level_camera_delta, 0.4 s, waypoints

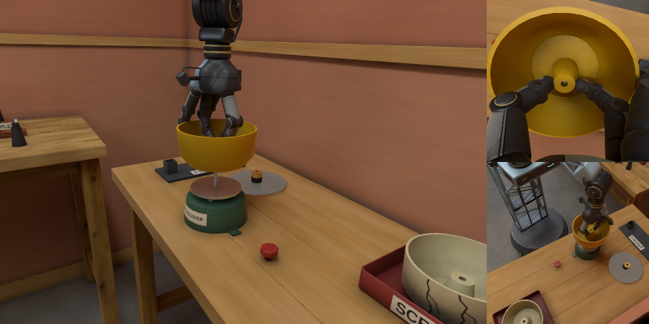R -56 213 753, 0 100 -1, -65 0 76, 29, tips 0 -33 176, 30 112 167, 0 19 177, -30 105 171. Camera 420, 1 34 94, 100 -3 0

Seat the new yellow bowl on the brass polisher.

R500549500500500500483t500530488i500495503m500473488r500494503
